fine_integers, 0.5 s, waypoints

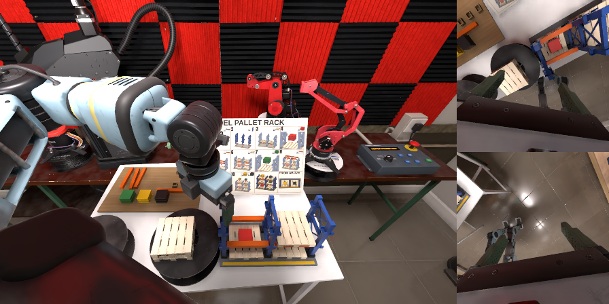R 338 -409 313, 0 -1 -100, 0 -100 1, 110. L 373 192 236, 1 -1 -100, -23 -97 1, 110. Base. Head 27 40. Camera 176 39 601, 68 35 -64, 45 -89 0
33791,-40897,31275,31362,1,15,11000,37264,19184,23592,31104,-3574,164,11000,0,0,0,4699,6988

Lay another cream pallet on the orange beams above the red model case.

33798,-40899,31275,31354,0,12,11000,33119,25224,19347,28810,-12256,121,11000,-2,23,6,4696,6987
